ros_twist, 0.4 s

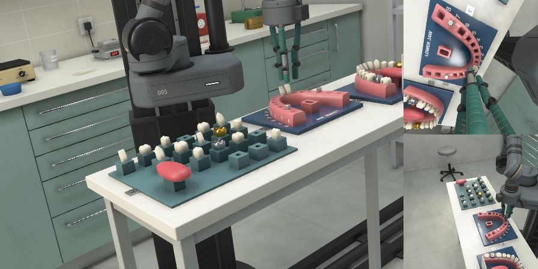R 155 307 60, 0 -1 -100, 7 -100 1, 25. Base. Camera 1458 -62 390, -94 9 -32, 14 98 -14

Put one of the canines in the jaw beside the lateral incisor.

twist: {linear: {x: 0.097, y: -0.170, z: 0.018}, angular: {x: 0.00, y: 0.01, z: 0.38}}
gripper: {position: 0.025}
cmd_vel: {linear: {x: 0.000, y: 0.000}, angular: {z: 0.000}}
